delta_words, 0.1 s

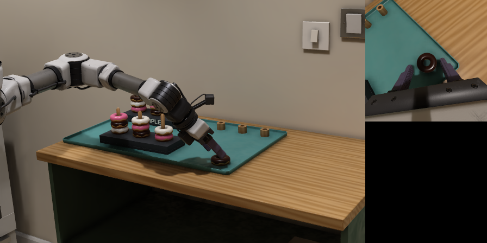R 60 577 1592, 56 78 28, 44 0 -90, 65. Camera 624, -1 29 96, 100 5 0

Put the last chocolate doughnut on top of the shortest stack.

R right 10 down 16 away 5 cw 1 close 2
